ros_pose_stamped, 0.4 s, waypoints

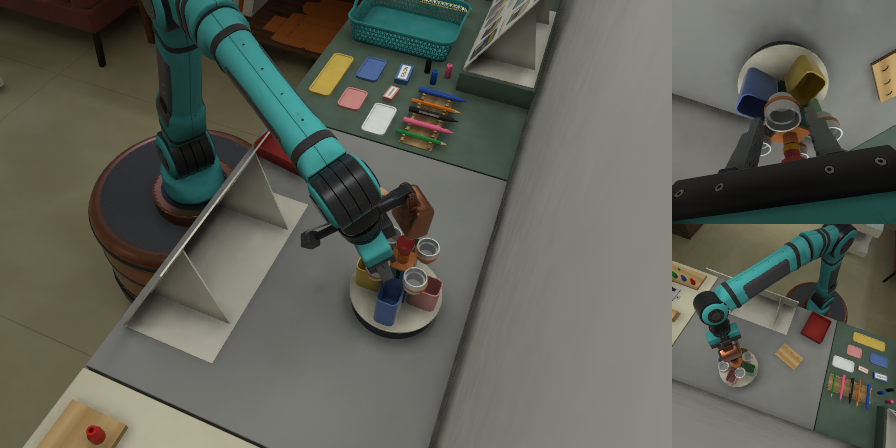R 811 -194 161, 17 29 -94, -85 53 1, 49. Base. Camera 1049 -691 932, -35 52 -78, 81 58 3
pose: {position: {x: 0.8109, y: -0.1942, z: 0.1613}, orientation: {x: -0.478, y: 0.862, z: 0.084, w: 0.147}}
gripper: {position: 0.0489}
base: {forward: 0.0000, left: 0.0000, turn_left: 0.000}

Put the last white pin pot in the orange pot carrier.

pose: {position: {x: 0.8112, y: -0.1938, z: 0.2295}, orientation: {x: -0.481, y: 0.861, z: 0.083, w: 0.143}}
base: {forward: 0.0000, left: 0.0002, turn_left: 0.000}
